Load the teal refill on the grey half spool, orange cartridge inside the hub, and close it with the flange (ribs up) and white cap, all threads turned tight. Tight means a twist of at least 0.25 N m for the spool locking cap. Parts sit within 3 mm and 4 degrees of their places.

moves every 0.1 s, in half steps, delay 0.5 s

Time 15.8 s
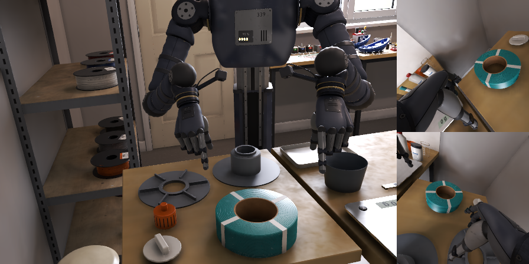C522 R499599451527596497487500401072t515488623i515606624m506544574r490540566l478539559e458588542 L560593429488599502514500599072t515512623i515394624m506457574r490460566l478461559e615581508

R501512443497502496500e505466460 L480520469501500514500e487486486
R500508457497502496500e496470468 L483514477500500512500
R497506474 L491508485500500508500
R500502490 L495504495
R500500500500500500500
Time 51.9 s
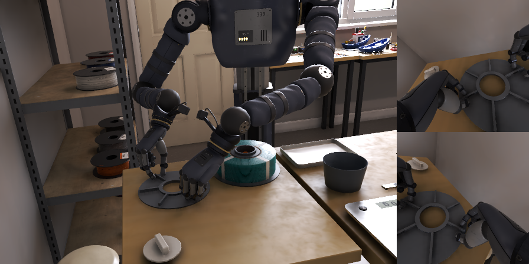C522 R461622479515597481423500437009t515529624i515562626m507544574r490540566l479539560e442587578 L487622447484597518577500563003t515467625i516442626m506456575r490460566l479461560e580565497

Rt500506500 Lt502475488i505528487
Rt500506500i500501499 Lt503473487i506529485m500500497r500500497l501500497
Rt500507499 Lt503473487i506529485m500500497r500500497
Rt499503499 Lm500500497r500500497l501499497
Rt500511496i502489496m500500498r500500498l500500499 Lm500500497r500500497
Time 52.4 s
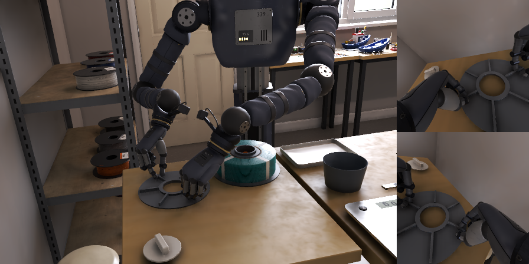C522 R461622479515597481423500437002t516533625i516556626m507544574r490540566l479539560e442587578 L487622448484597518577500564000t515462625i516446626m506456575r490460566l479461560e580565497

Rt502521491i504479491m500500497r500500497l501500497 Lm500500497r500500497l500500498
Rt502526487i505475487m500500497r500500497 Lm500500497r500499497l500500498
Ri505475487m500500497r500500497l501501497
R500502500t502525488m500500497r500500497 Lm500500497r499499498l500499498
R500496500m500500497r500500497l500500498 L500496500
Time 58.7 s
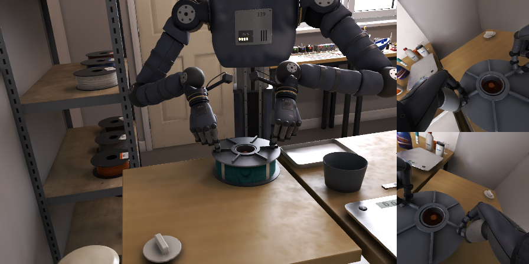C522 R506607485524597498499498400000t517541624i516555625m507545562r490543556l478542551e441585566 L547607484475597499501502600000t516461624i517448626m506455563r490457556l478458551e640574513

Rt500497500i500503500 Lt500502499i500496500
Rt500496500i499503500 Lt500503499i499494500
Rt499491500i499507500m500499504r500499504l501498502 Lt500508500i498484500m500501504r500501504l501502502
R500500500t498489500i499505500l500499502 L500500500t499509500i497481499m500502507l501503503
Rt498490500m500499507r500498507l500499504 Lt499505501i498485499m500502507r500502507l500501505
Rt498493500m500500504l500499503 Lt499499500i499497498m500500503l500501504
Rt499495501r500501503l501498504 Li500505499m500500502r500499503
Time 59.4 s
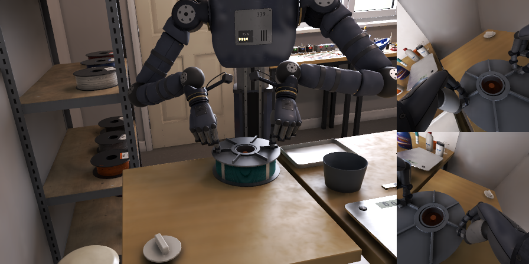C522 R506607485524597498499498400000t517538624i517558625m507545562r490543556l478542551e441585566 L547607484475597499501502600000t516466624i517447626m506455563r490457556l478458551e640574513

Rt499497501m499500502r500500502l501499503 Li500506500m500500502r500500502l500500502
Rt499499501r500500502l501499504 Lr500500502l501500502
Rm500500502l500500502 Lm500500502
Rt499501500m500500502r500499501 Li500501500m500500502r500501501l500500502
Rt499502500m500500502r500499501l500500501 Lm500499502r500501501
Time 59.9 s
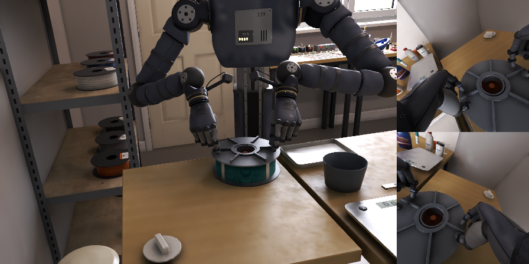C522 R506607484524597498499498400012t515527624i515564625m507544569r490541563l478540555e441585566 L547607484475597499501502600013t515472624i515431625m507457570r490459563l478461557e640574513

Rm500500502 Lt499500501
Rt499502500m500500502
Rt499502500
R500500500t499502500 L500498500
R500496500t499502500 L500494500
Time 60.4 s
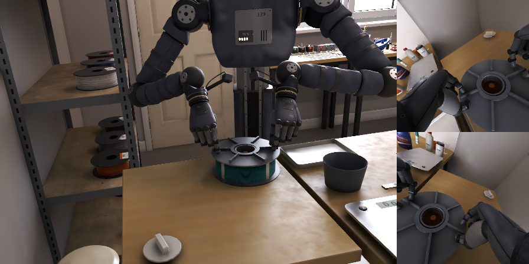C522 R506607485524597498499498400013t515526624i515564625m506544572r490540565l478539559e441585565 L547607484475597499501502600009t515470624i515436625m507458573r490460566l479461559e640574513

R502486500 L498486498
R502476500t501500500 L500478500t500501499
R500468500 L500470500
R500464500 L500464500
R500464500 L500464500
R500466500 L500466500t501500500
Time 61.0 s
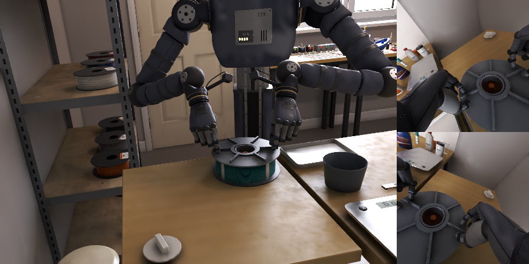C522 R506607485524597498499498400010t514529624i515564625m506543574r490540566l478539560e441585565 L547606484475597499501502600009t514470625i515436625m507457574r490460566l478461560e640574513

R500476500 L498476500
hold
hold
hold
hold
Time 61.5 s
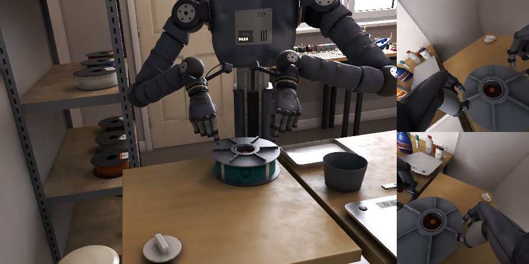C522 R506599485524597498499498400009t515529624i515564625m506543574r490540566l478539560e441584561 L547599484475597498501502600010t514471624i515436625m507457574r490460566l478461560e638573510

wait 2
R493504483500510498500t500493500i500507500 L504502501500514498500t500507500i500493500
R485508462499520496500 L506502501499528494500t500515500i500484500e534472495
R476512439499526496500 L510504500499538494500t500522500i500478500
R469514425499528496500 L511506502499542494500t500525500i500475500
R463516413499530494500 L513506504499544494500t500522500i500477499
R459516406499530494500 L513504504499544494500t500516499i500483498
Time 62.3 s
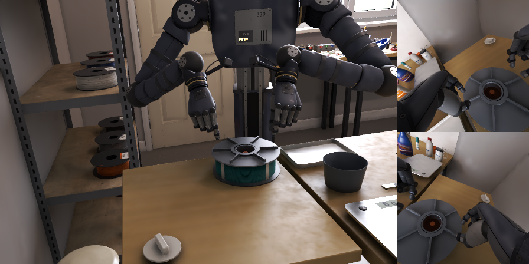C522 R506596485524597498499498400009t515529624i515564625m506543574r490540566l478539560e440584560 L547596484475597499501502600010t515471624i515436625m507457574r490460566l478461560e637572509

R459518404499532494500 L513506504497546494500t500511498
R461518404497534496500 L513508504497550494500
R461518404497536496500e533496449 L513506504497550494500
R461518406497536494500 L513506506495550495500t500501500
R459518406495534495500 L513506506495552495500
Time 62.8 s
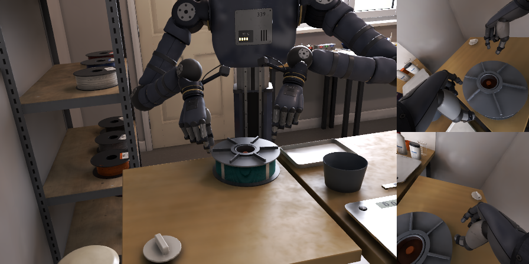C522 R499599468527596492476498403020t515523624i516571625m506543574r490540566l478539560e446586554 L549597485481598505535502594057t515502625i515403626m507457574r490460566l478461560e647564509

R459518404495534495500 L513506506495552495500
R461518404495536497500 L513506506493550495500
R463518403495536497500 L513508506493550497500
R464518407495534497500 L515508505493550497500e509472494
R465516413495532497500 L513506506493548497500e504474491
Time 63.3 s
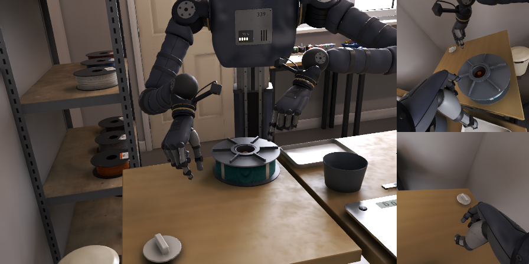C522 R489604442528594483448500415020t515523624i516571625m506543574r490540566l478539560e455586541 L553599486490599508572502569072t515513623i515395624m507457574r490460566l478461560e656555510

R467512425493532497500 L511504506493544497500
R473510436493530497500 L509504504494542499500
R481508453496528499500 L507504505494540499500
R487504466496524499500 L505502503496536501500
R492502481496514501500 L502500502498522500500
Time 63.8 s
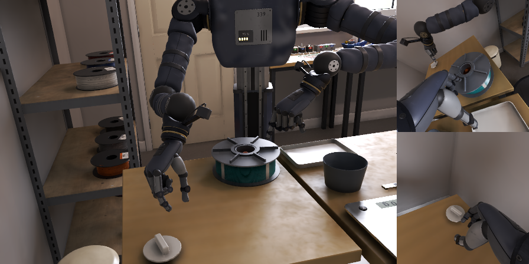C522 R479609416525593471424500435020t515523624i516571625m506543574r490540566l478539560e467579524 L557601488497600505596501529072t515512623i515395624m507457574r490460566l478461560e659547510

hold
hold
hold
hold
hold
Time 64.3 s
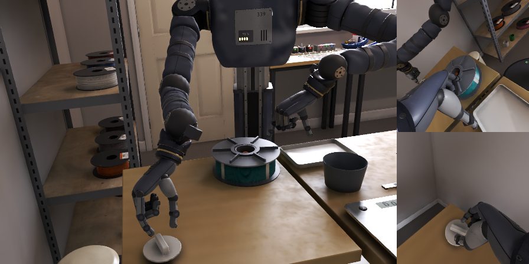C522 R472612400519591462410500456020t515523624i516571625m506543574r490540566l478539560e477568510 L559602489499600500600501492072t515512623i515395624m507457574r490460566l478461560e659544508

hold
R498512500t500506500i499496500
R498524502
R498528502502498498500t500505500i500496500
R500526500t500505500i500495500
R500520498t500504500
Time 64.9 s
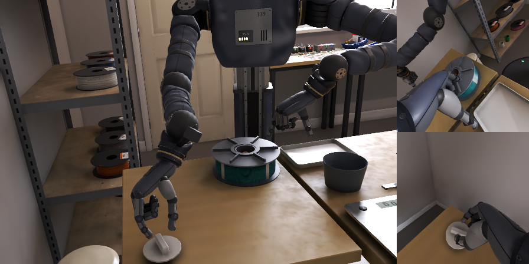C522 R472612399517591461409499458020t515523624i516571625m506543574r490540566l478539560e478567509 L560602489499600500599501489072t515512623i515395624m507457574r490460566l478461560e658544507

R500516500t500504500i500495500
Rt500504500i501495500
Rt500504500i501495500
Rt500505500i501495500
Rt500503499i500497499
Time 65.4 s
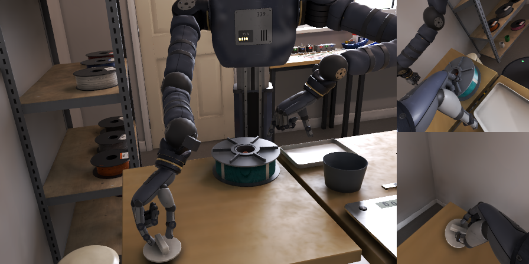C522 R471617399519591462410501457011t515529624i515566625m506543574r490540566l478539560e479566509 L559602489499600500599501489072t515512623i515395624m507457574r490460566l478461560e658544507

Rt501509497i501491497m500500498r500501498l501501498
Rt501515494i502485494m500500497r500500497
R500500500t502517494i503484494m500500497r500500497l501500497
Ri503483494m500500497r500500497l500500497
R500498500m500500497r500500497
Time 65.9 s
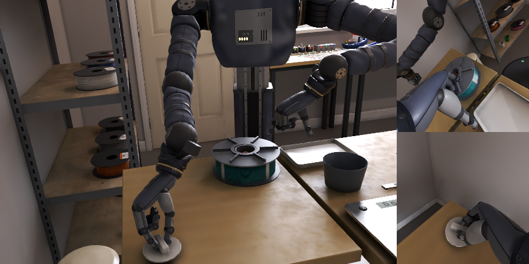C522 R471619399519591462410501457003t515534625i516560626m506543574r490540566l478539560e479566509 L559602489499600500599501489072t515512623i515395624m507457574r490460566l478461560e658544507

R500488500m500500497r500500497l500500498
R500474500t502517494m500500497r500500497l501501498
R501458504
R503448507500494500500m500500497r500501497l500501498
R511440516500480500500e463520521
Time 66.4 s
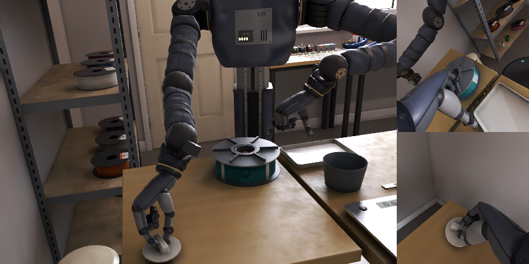C522 R471619399519591462409501457001t515535624i516559625m506544570r490540562l479539556e479566509 L559602489499600500599501489072t515512623i515395624m507457574r490460566l478461560e658544507

R518438529500466500500m500500497l500500498
R525448546500456500500
R533458555500450500500m500501498r500501499l500501499
R538470560500446500500
R540478561500444500500
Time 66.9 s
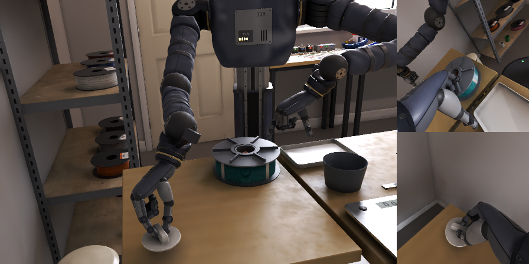C522 R472611400519591462410501456001t515535624i516559625m507544566r490541558l479541553e477568510 L560602489499600500599501489072t515512623i515395624m507457574r490460566l478461560e658544507

R541486563502442500500r499502499
R541490563502440498500
R543496563500438498500
R543498563500438498500
R543500563502436500500
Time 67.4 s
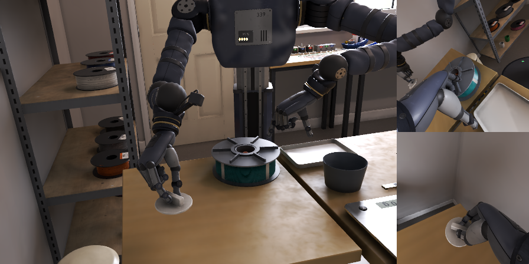C522 R480599412531591472434500425002t515535624i516559625m507545563r490542556l478542551e465576521 L559601489499600500599501489072t515512623i515395624m507457574r490460566l478461560e658544507

R545500563500436500500
R545500563500434498500
R545500563502434498500
R545500563502436498500
R547502562502436500500
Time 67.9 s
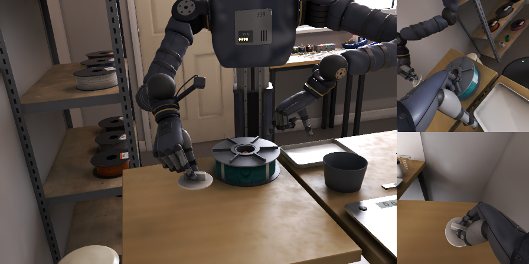C522 R491596430541591493482500402002t515535624i516559625m507545563r490543556l478542551e454579531 L559602489499600500599501489072t515512623i515395624m507457574r490460566l478461560e658544507

R547500562500436500500
R549500564500436498500
R549502564502438498500
R549504564502440500500
R547502562502442500500
